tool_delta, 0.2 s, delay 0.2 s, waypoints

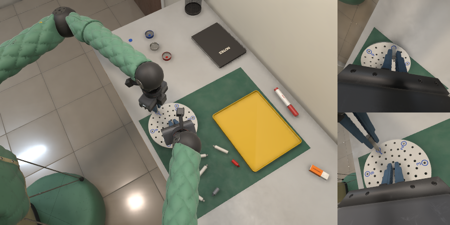R -35 910 408, -23 70 68, 95 0 32, 7. L -97 881 463, 0 100 0, 55 0 84, 11. Camera 934, -5 89 45, 100 6 0

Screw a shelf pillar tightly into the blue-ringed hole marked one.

R497500504500499501501 L500500501500500499508
